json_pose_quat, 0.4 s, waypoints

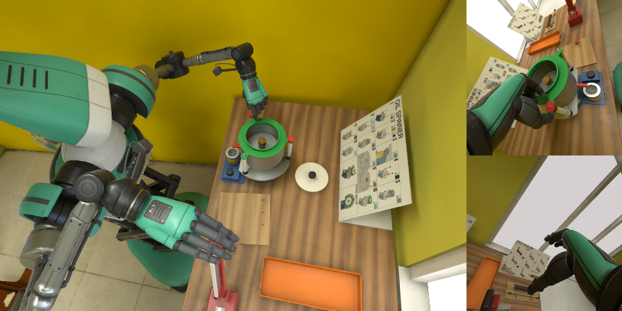R 452 -218 571, 49 -9 -87, 85 -15 50, 96, tips 15 -12 123, 21 106 124, 4 106 125, -13 107 122, -28 104 102. L 423 336 245, 0 0 -100, -55 83 0, 20, tips 15 -22 124, 15 -71 125, 6 -44 74, -10 -40 66, -22 -39 59. Base. Camera 574 -343 1129, -18 47 -86, 97 22 -8
{"right": {"position": [0.452, -0.218, 0.571], "rotation": [0.199, 0.740, 0.621, 0.165], "gripper": 0.096, "thumb": [0.015, -0.012, 0.123], "index": [0.021, 0.106, 0.124], "middle": [0.004, 0.106, 0.125], "ring": [-0.013, 0.107, 0.122], "little": [-0.028, 0.104, 0.102]}, "left": {"position": [0.423, 0.336, 0.245], "rotation": [0.003, -0.290, 0.957, 0.001], "gripper": 0.020, "thumb": [0.015, -0.022, 0.124], "index": [0.015, -0.071, 0.125], "middle": [0.006, -0.044, 0.074], "ring": [-0.010, -0.040, 0.066], "little": [-0.022, -0.039, 0.059]}, "base": [0.000, 0.000, 0.000]}

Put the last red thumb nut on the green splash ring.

{"left": {"position": [0.424, 0.263, 0.274], "rotation": [0.000, -0.294, 0.956, 0.004], "middle": [0.006, -0.044, 0.073], "ring": [-0.010, -0.041, 0.065], "little": [-0.021, -0.039, 0.059]}}
